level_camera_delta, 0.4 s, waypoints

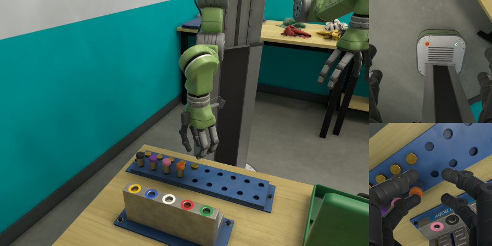R 38 473 644, 2 100 1, 61 -1 -80, 27, tips 18 -21 146, 18 22 147, -18 21 146, -18 -21 146. L 476 312 773, 0 100 0, -92 0 -39, 126, tips 18 74 147, 18 -74 147, -18 -74 147, -18 74 147. Base. Camera 595, 0 51 86, 100 1 0

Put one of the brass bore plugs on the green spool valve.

R506561551500497501501t500500500i500500500m500500500r500499500 L500500501 B500500500
